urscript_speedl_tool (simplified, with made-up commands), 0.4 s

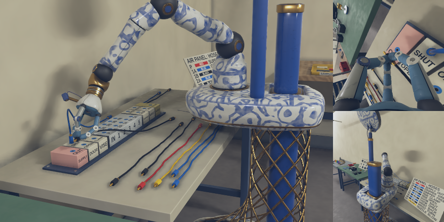R -307 423 1214, -27 72 -64, 22 69 69, 3, tips 0 -5 141, 11 2 144, -11 2 144. Base. Camera 530, -1 27 96, 100 3 0

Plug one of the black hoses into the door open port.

speedl(in_tool([-0.008, -0.003, -0.005, -0.04, 0.04, -0.15]), a=5)
rq_move(241)
set_thumb([0.000, 0.000, 0.000])
set_index([0.000, 0.000, 0.000])
set_middle([0.000, 0.000, 0.000])
set_base([0.000, 0.000, 0.000])
